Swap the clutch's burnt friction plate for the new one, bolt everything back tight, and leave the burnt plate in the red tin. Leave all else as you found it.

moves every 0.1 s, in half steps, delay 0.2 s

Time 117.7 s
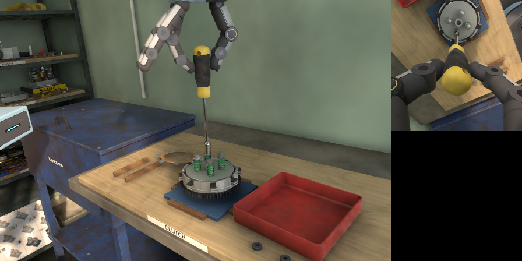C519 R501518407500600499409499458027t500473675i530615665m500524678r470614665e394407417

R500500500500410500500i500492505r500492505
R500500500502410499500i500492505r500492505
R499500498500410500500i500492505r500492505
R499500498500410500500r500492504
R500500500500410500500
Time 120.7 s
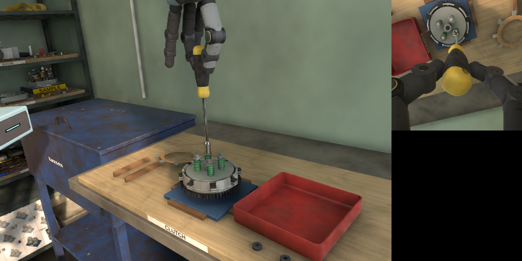C519 R501518408500600500440500580027t500473675i530599675m500524678r470595676e394408390

R500500500500410500500
R500500500500426500500t500508497m500488496
R499500498500460500500t500501500m500499500
Rt500499500m500501500
hold
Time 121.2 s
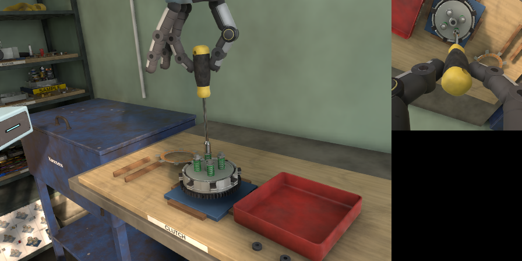C519 R501518407500600500403500526029t500473675i530599675m500525678r470595676e395410385

Rt500499500
Rt500499500m500501500
Rt500495500m500504500
Rt500494500i500512492m500506500r500514493
Rt500495500i500519488m500504500r500517491
Rt500498500i500519487r500517490
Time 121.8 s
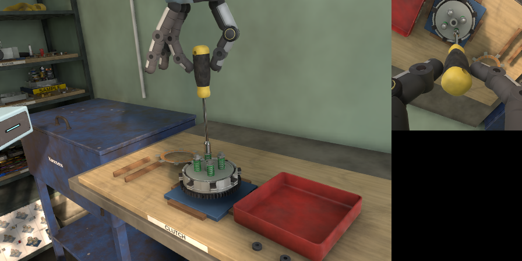C519 R501518407500600500403500526038t500468676i530601674m500529678r470597675e395409385

Ri500513490r500516489
Rt500501500r500513490
Ri500505496r500510492
hold
Ri500505496
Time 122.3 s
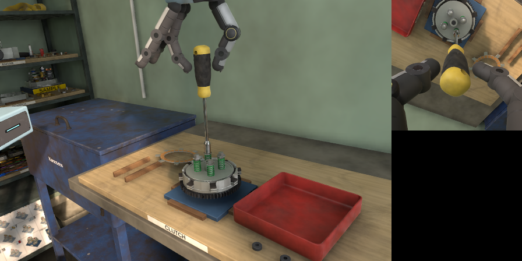C519 R501518407500600500403500526041t500467676i530618663m500531678r470622659e395409385

Ri500505496
Rr500501499
hold
Ri500502498
R500500500500520500500
R501500502500554500500
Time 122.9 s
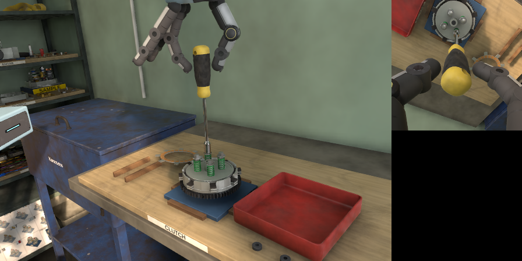C519 R501518407500600500403500526041t500467676i530623659m500531678r470624657e395409385

R501500502500580500500
R500500500500590500500
R499500498500590500500
R500500500500590500500
R501498502500590500500
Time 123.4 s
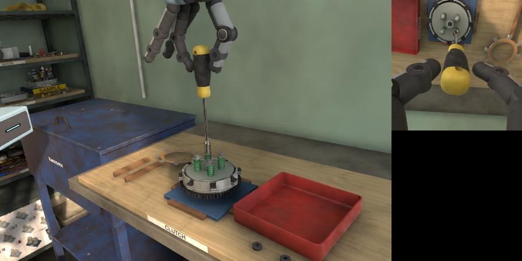C519 R501518407500600500433500575041t500467676i530623659m500531678r470625657e394408390

R502498499500590500500
R502498499500590500500
R500500500500590500500
R501500502500590500500
R500500500500590500500
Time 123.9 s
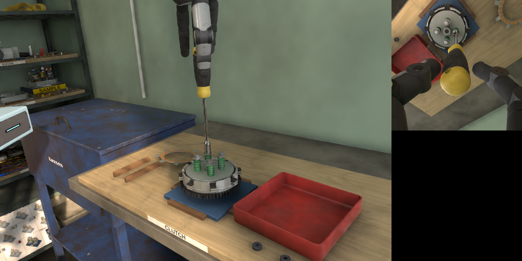C519 R501518408500600500509500600041t500467676i530623659m500531678r470625657e394408395

R501500498500590500500
R499500498500590500500
R500500500500590500500
R500500500500590500500
R500500500499590498500
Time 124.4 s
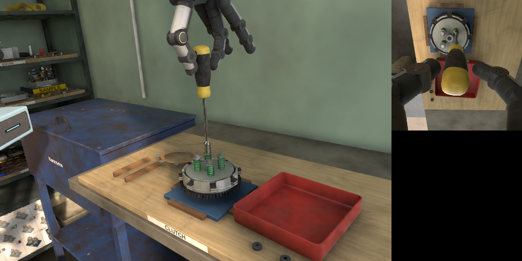C519 R501518407500600500579500561041t500467676i530623659m500531678r470625657e394407400

R500498500499590498500
R500498500500590500500
R499500498500590500500
R499502498500590500500
R498498501500590500500
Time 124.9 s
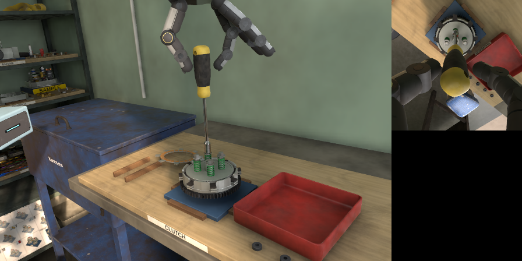C519 R502518407500600500599500484041t500467676i530623659m500531678r470625657e394407405

R500498500500590500500
R499500498500590500500
R499500498500590500500
R498500501500590500500
R500500500500590500500
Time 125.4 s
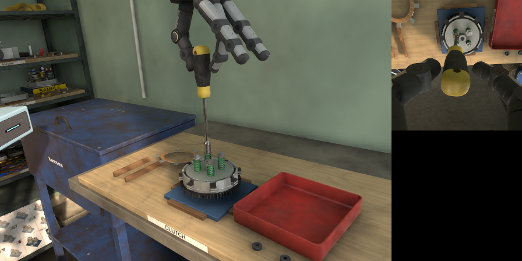C519 R501518407500600500556500417041t500467676i530623659m500531678r470625657e394407409

R500500500500590500500
R500500500500590500500
R498500501500590500500
R498500501500590500500
R500500500500590500500
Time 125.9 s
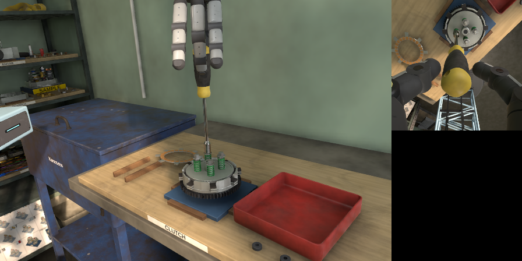C519 R501518407500600500477500403041t500467676i530623659m500531678r470625657e394407413

R500500500500590500500
R500500500500590500500t500501500i500502498m500499500
R498500501500590500500t500505500m500495500e499502511
R500500500500590500500m500492500
R500500500500570500500t500505500m500495500
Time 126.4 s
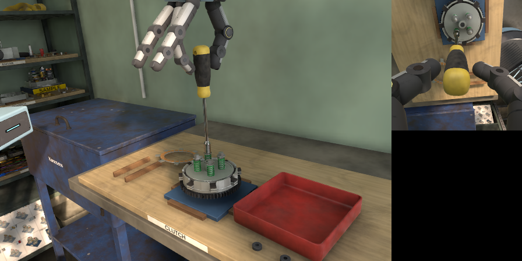C519 R501518407500600500413500450040t500467676i530622659m500531678r470625657e394407417

R500498500498536501500t500505500m500495500
Rt500505500m500499500
R500500500t500504499i500502498m500492498r500498502
Rt500508497i500498501m500483494r500493506
R500500500500480500500t500512495i500494505m500476491r500493506
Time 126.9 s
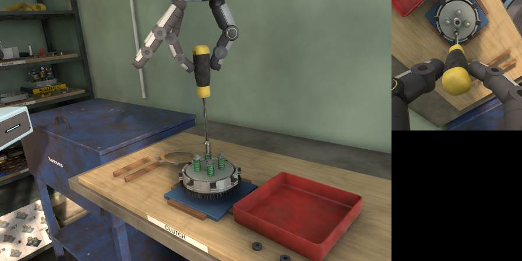C519 R501518407500600500401500489029t500473676i530622660m500526679r470625657e394408419

R499500498500444500500t500513495i500493506m500478491r500492506
R499500498500418500500t500514495i500494504m500478491r500492506
R500500500500410500500i500495504m500478492r500492506
R500500500500410500500i500495503r500492505
R499500498500410500500i500494504r500492505
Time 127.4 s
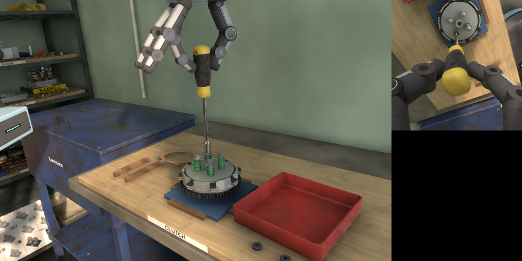C519 R501518407500600499414500449025t500474675i530612668m500522678r470614665e394407416

R499500498500410500500r500492505
R500500500501410502500i500495503r500492505
R500500500501410502500r500492505
R500500500500410500500
R500500500502408499500i500498501
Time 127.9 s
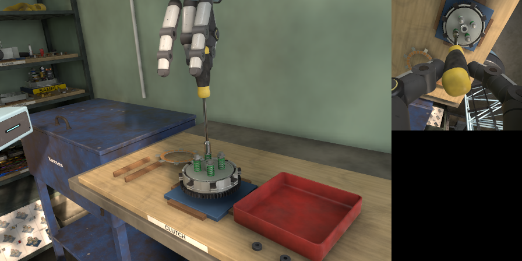C519 R501518407500600499478499402025t500474675i530604672m500523678r470602673e394407412

R500500500500408500500
R502500499500410500500
R501500502500410500500i500498501r500500499
R500500500500410500500
R500500500500410500500
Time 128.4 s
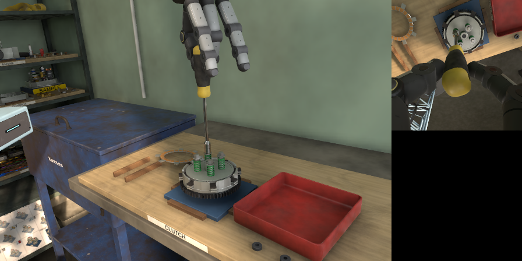C519 R501518407500600500557499418025t500474675i530602673m500523678r470598676e393407408

R500500500501410502500i500498501r500497501
R500500500501410502500
R500500500500410500500
R500500500500410500500
R500500500500410500500
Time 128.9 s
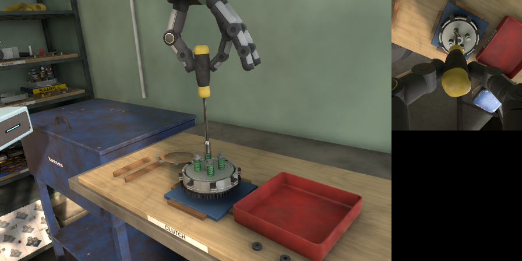C519 R502518407500600500599500485025t500474675i530600675m500523678r470595676e394407404

R500500500500410500500
R498500501500410500500
R499500502500408500500
R500500500500408500500
R500500500500410500500
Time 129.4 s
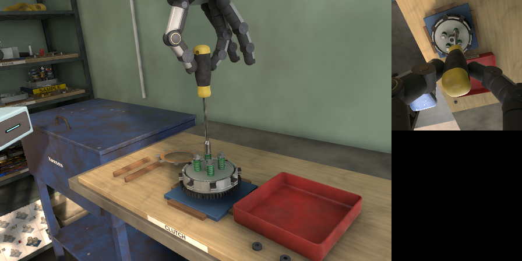C519 R501518407500600500578500562025t500474675i530600675m500523678r470595676e393407399

R500500500500410500500
R500500500500410500500
R500500500500410500500
R498500501500410500500
R498500501500410500500
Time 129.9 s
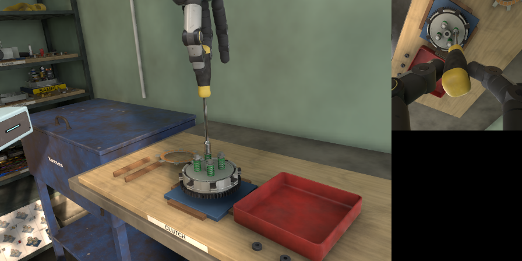C519 R501518408500600500508500600025t500474675i530600675m500523678r470595676e394408395

R500500500500410500500e504504472
R499500498500410500500
R499500498500410500500
R498500501500410500500
R500500500500410500500
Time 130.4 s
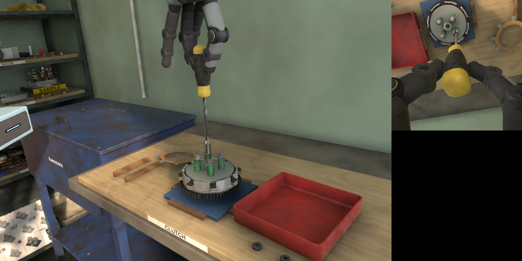C519 R501518407500600500433500574025t500474675i530599675m500523678r470595676e394408388

R499500498500428500500t500507498m500489496
R500500500500464500500t500499500m500499500
Rm500501500
R501502502500500500500t500499500
Rm500501500
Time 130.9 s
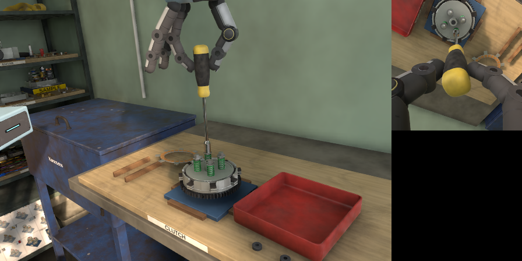C519 R501518407500600500403500526028t500473675i530599675m500524678r470595676e395409385

Rt500499500
R500500500t500495500i500502499m500505500r500502499
Rt500493500i500513492m500507500r500515492
Ri500515490m500506500r500517491
Rt500498500i500515490m500503500r500516490
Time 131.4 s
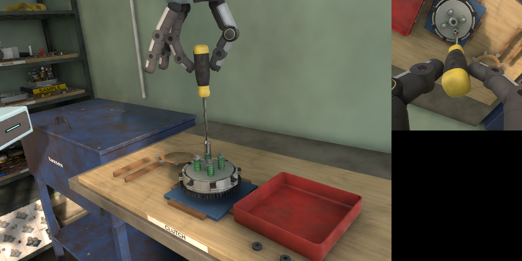C519 R501518407500600500403500526034t500470676i530600674m500527678r470596676e395409385

Ri500514489r500515489
Ri500510492r500513491
Ri500507494
Rr500505496
Ri500502498r500502498
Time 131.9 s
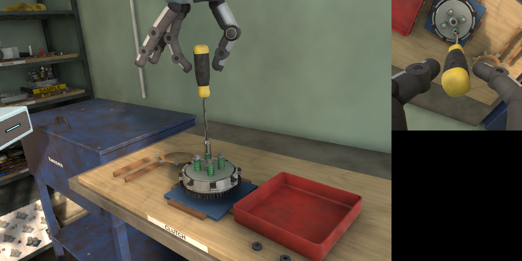C519 R501518407500600500403500526042t500466676i530622659m500531678r470621660e395409385

hold
hold
hold
R500500500500536500500
R500500500500572500500
R500498500500590500500
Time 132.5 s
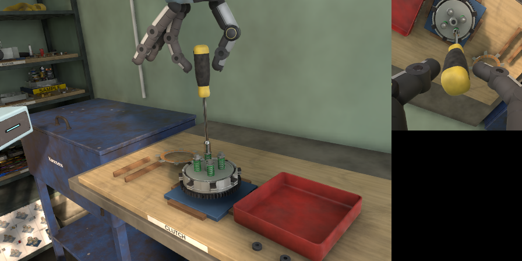C519 R501518407500600500404500528041t500466676i530624657m500531678r470624657e395409385

R500498500500592500500
R500500500500590500500
R500500500500590500500
R500498500500590500500
R502498499500590500500
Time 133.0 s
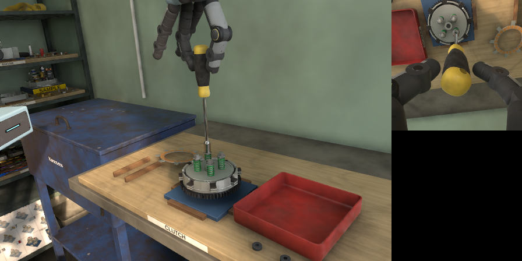C519 R501518408500600500453500588041t500466676i530624657m500531678r470624657e394408392

R502500499500590500500
R502502499500590500500
R500500500500590500500
R500500500500590500500
R500500500500590500500
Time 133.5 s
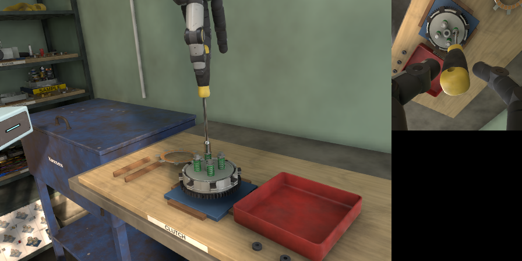C519 R501518408500600500533500594041t500466676i530624657m500531678r470624657e394407397

R499500498500590500500
R499498498500590500500
R499498498500590500500
R500498500500590500500
R500500500500590500500
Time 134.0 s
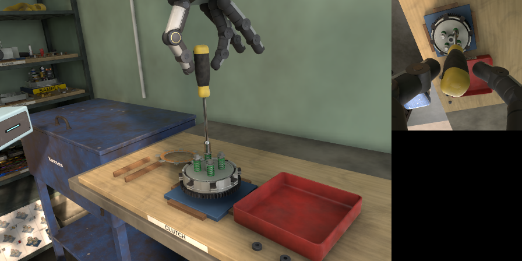C519 R501518407500600500591500540041t500466676i530624657m500531678r470624657e394407401

R500500500500590500500
R499500498500590500500
R500500500500590500500
R500500500500590500500
R500500500500590500500
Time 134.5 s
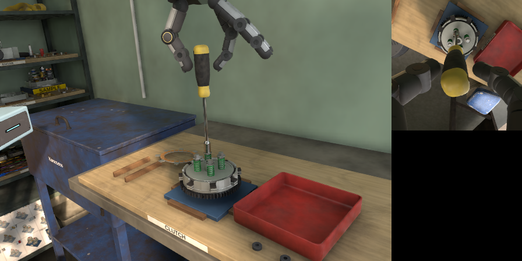C519 R502518407500600500592500461041t500466676i530624657m500531678r470624657e394407406

R499500498500590500500
R498498499500590500500
R498500501500590500500
R500500500500590500500
R500500500498590501500
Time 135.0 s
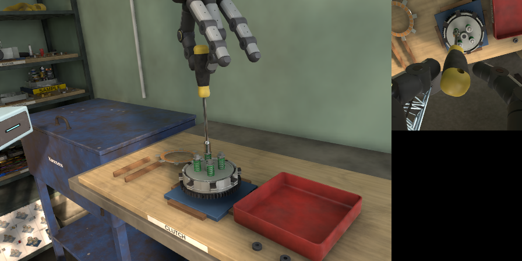C519 R501518407500600500534500406041t500466676i530624657m500531678r470624657e394407410

R500500500498590501500
R498500501500590500500
R500500500500590500500
R499500498500590500500
R500500500500590500500
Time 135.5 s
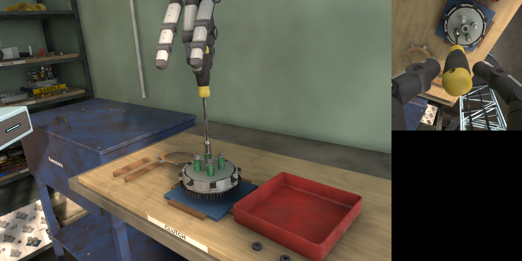C519 R501518407500600500454500411041t500466676i530624657m500531678r470624657e394407415

R498500501500590500500t500502500m500497500
R499498502500590500500t500506500m500493500e499500511
R501500502500584500500t500509500m500495500
R499500498498552501500t500504500m500495500
R500500500498520501500t500504500m500495500
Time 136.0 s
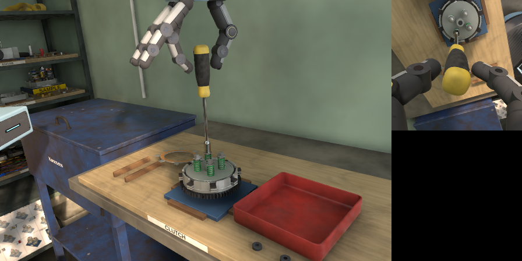C519 R501518408500600500404500472034t500469676i530624657m500527678r470624657e394407418

R500500500t500500501m500498500
Rt500506499i500497503m500491497r500497503
Rt500511497i500494505m500484494r500493506
Rt500515495i500493506m500479492r500493506
R500500500500480500500i500492506r500492506
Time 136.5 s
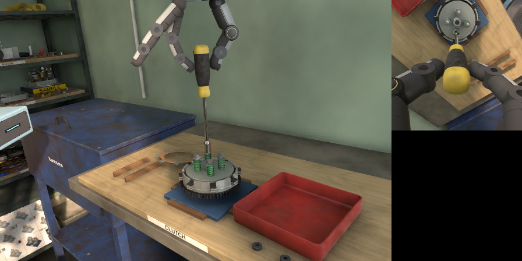C519 R501518407500600500401500488026t500474676i530623658m500523678r470623658e394407419

R500500500500446500500t500515495i500492506m500479492r500492506
R499500498500420500500t500514495i500492506r500492506
R500500500500410500500i500492505r500492505
R500500500500408500500i500492505m500478492r500492505
R500500500500408500500i500492505r500492505
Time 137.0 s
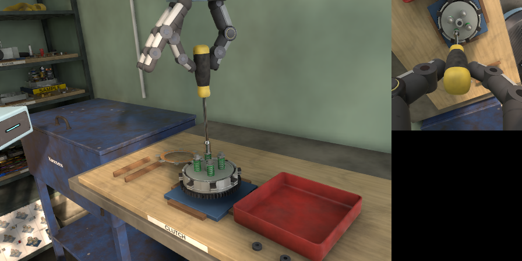C519 R501518407500600499414499449024t500475675i530612667m500523678r470611668e394407416

R500500500502410499500i500492505r500492505
R499500498500410500500i500492504r500493504
R499500498500410500500i500493503r500496502
R500500500501410502500
R500500500501410502500i500496502r500498501
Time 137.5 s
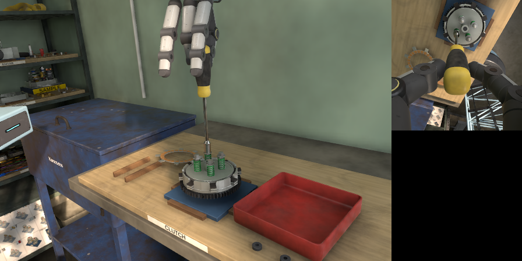C519 R501518407500600499479499402024t500475675i530599674m500523678r470600675e393407412

R502500499500410500500
R500500500500410500500
R500500500500408500500
R500500500500408500500
R500500500500410500500
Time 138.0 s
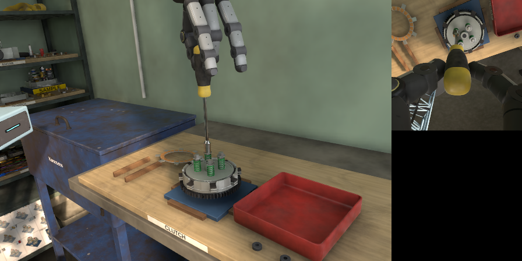C519 R501518407500600499557500418024t500475675i530594676m500523678r470598676e394407408

R501500502500410500500
R501500502500410500500
R500500500501410502500
R500500500501410502500
R500500500500410500500
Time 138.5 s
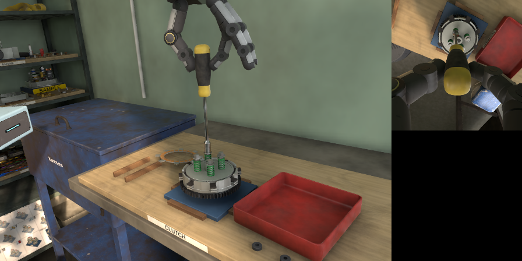C519 R501518407501600500599499485024t500475675i530594677m500523678r470597676e394407404

R500500500500410500500
R500500500500410500500
R500500500500410500500
R498500501500410500500
R498500501500410500500
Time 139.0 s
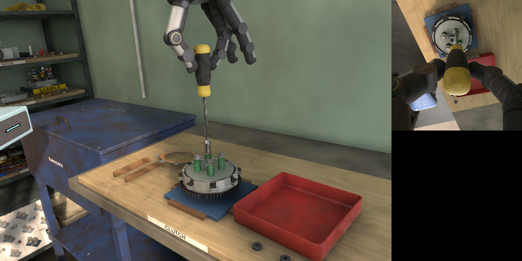C519 R502518407500600500578500562024t500475675i530594677m500523678r470597676e394407399

R500500500500408500500
R500500500500408500500
R500500500500410500500
R500500500500410500500
R500500500500410500500
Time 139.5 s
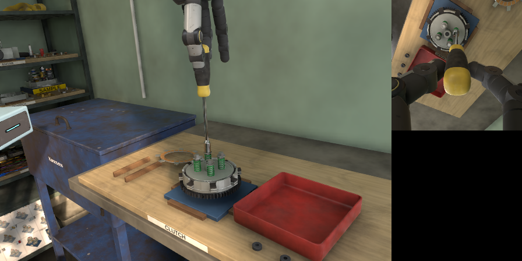C519 R501518408500600500508500600024t500475675i530594677m500523678r470597676e394407395

R500500500500410500500
R500500500500410500500
R498500501500410500500
R498500499500410500500
R499500498500410500500e504508470
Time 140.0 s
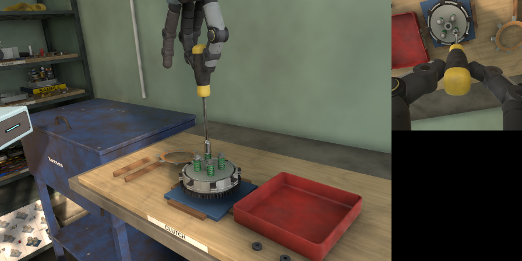C519 R501518408500600500433500574024t500475675i530594677m500523678r470597676e394408390

R499502498500430500500t500507498m500489497
R499502498500464500500t500501500m500499500
Rt500499500m500501500
R501502502
Rt500499500m500500499
